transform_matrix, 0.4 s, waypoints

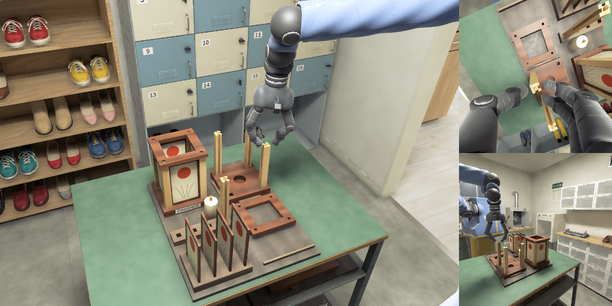R 772 -261 220, 1 6 -100, 59 80 5, 27, tips 0 -26 176, 15 24 178, -15 24 178. Base. Camera 67 369 880, 65 -46 -61, -56 -83 2
matrix: -0.804 0.595 0.009 0.772 0.594 0.802 0.059 -0.261 0.028 0.053 -0.998 0.220; gripper: 0.027; thumb: 0.000 -0.026 0.176; index: 0.015 0.024 0.178; middle: -0.015 0.024 0.178
base: 0.000 0.000 0.000

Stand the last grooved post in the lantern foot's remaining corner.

matrix: -0.798 0.603 0.009 0.751 0.602 0.797 0.055 -0.184 0.026 0.049 -0.998 0.245; index: 0.015 0.025 0.178
base: 0.000 -0.001 0.000
